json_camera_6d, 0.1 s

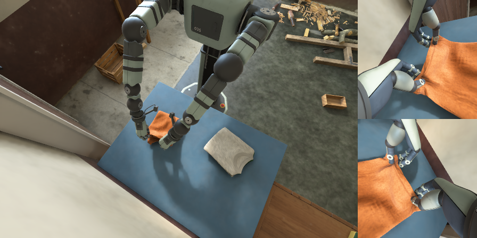R -162 75 893, 17 28 94, -6 96 -28, 1, tips 14 39 101, 17 52 106, 3 54 105, -10 48 102. L -61 117 872, 7 22 97, 82 -57 7, 2, tips 14 -35 103, 18 -50 105, 4 -50 105, -10 -46 102. Base. Camera 1748, -5 -37 -93
{"right": {"position": [-0.162, 0.075, 0.893], "rotation": [0.984, 0.007, -0.176, -0.057, 0.959, -0.278], "gripper": 0.001, "thumb": [0.014, 0.039, 0.101], "index": [0.017, 0.052, 0.106], "middle": [0.003, 0.054, 0.105], "ring": [-0.010, 0.048, 0.102]}, "left": {"position": [-0.061, 0.117, 0.872], "rotation": [-0.570, -0.792, 0.220, 0.818, -0.571, 0.067], "gripper": 0.002, "thumb": [0.014, -0.035, 0.103], "index": [0.018, -0.050, 0.105], "middle": [0.004, -0.050, 0.105], "ring": [-0.010, -0.046, 0.102]}, "base": [0.000, 0.000, 0.000]}

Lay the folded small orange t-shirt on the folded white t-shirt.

{"right": {"position": [-0.162, 0.075, 0.894], "rotation": [0.985, 0.011, -0.174, -0.062, 0.955, -0.290], "gripper": 0.000, "thumb": [0.015, 0.047, 0.098], "index": [0.017, 0.041, 0.101], "middle": [0.004, 0.050, 0.103], "ring": [-0.010, 0.049, 0.102]}, "left": {"position": [-0.061, 0.117, 0.872], "rotation": [-0.569, -0.793, 0.220, 0.820, -0.567, 0.080], "gripper": 0.000, "thumb": [0.015, -0.048, 0.098], "index": [0.017, -0.041, 0.102], "middle": [0.004, -0.044, 0.103], "ring": [-0.010, -0.045, 0.102]}, "base": [0.000, 0.000, 0.000]}
